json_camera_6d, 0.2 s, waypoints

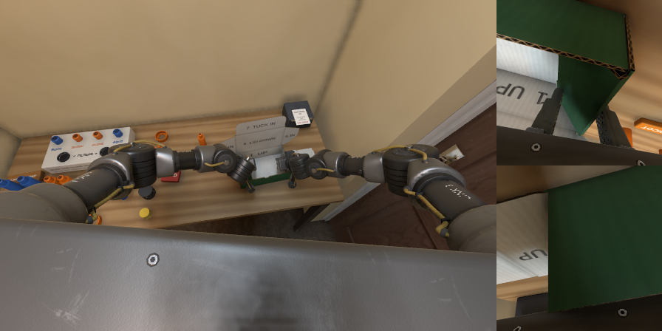R 157 -28 932, -13 -15 98, -98 19 -10, 2. L -31 -1 882, -4 -7 100, -98 21 -2, 42. Base. Head 4 62. Camera 834, 0 -47 -88
{"right": {"position": [0.157, -0.028, 0.932], "rotation": [0.173, 0.970, 0.171, -0.976, 0.192, -0.102], "gripper": 0.002}, "left": {"position": [-0.031, -0.001, 0.882], "rotation": [0.206, 0.976, 0.075, -0.978, 0.208, -0.021], "gripper": 0.042}, "base": [0.000, 0.000, 0.000], "head": [0.071, 1.083]}

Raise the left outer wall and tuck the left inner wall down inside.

{"right": {"position": [0.156, -0.025, 0.936], "rotation": [0.164, 0.970, 0.180, -0.975, 0.187, -0.121], "gripper": 0.000}, "left": {"position": [-0.036, 0.003, 0.898], "rotation": [0.177, 0.970, 0.168, -0.976, 0.195, -0.092], "gripper": 0.032}, "base": [0.000, 0.000, 0.000], "head": [0.069, 1.083]}
